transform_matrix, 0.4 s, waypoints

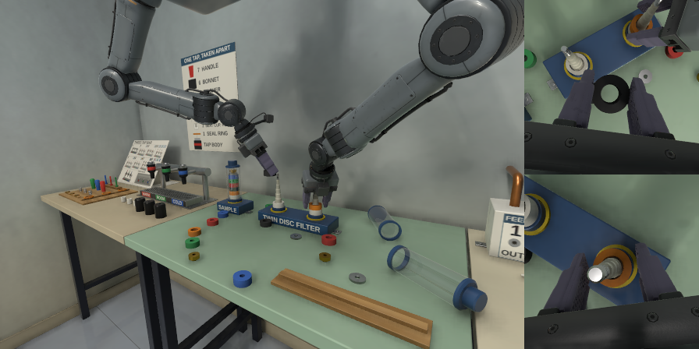R 338 -45 884, 41 33 -85, 64 -77 1, 52. L 268 73 993, 40 -34 -85, -64 -77 0, 39. Base. Camera -367 -381 1130, 78 60 -19, 60 -80 -4
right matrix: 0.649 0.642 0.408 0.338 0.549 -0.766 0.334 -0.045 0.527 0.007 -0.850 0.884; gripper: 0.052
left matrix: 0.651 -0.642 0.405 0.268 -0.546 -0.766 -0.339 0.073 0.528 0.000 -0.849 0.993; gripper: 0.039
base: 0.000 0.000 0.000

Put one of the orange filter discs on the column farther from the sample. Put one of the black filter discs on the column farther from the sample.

right matrix: 0.650 0.642 0.408 0.327 0.548 -0.767 0.333 -0.053 0.526 0.007 -0.850 0.889
left matrix: 0.651 -0.643 0.405 0.269 -0.547 -0.766 -0.337 0.073 0.527 -0.002 -0.850 0.993; gripper: 0.029
